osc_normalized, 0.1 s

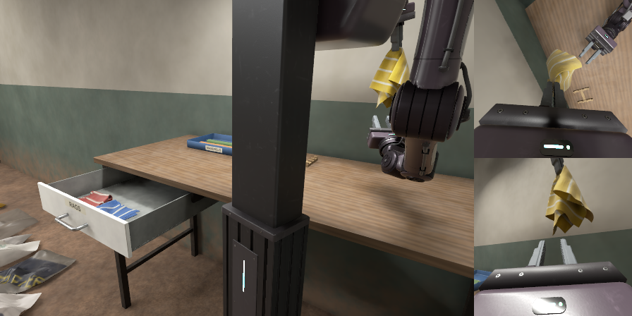R 434 3 1066, 69 57 46, 64 -77 0, 30. L 517 23 1296, 25 -7 -97, -93 25 -26, 3. Base. Camera -515 -378 1202, 62 73 -28, 76 -65 0

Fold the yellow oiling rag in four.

[0.000, 0.000, 0.000, 0.000, 0.000, 0.000, 0.45, 0.000, 0.000, 0.000, 0.000, 0.000, 0.000, 1.00, 0.000, 0.000, 0.000]
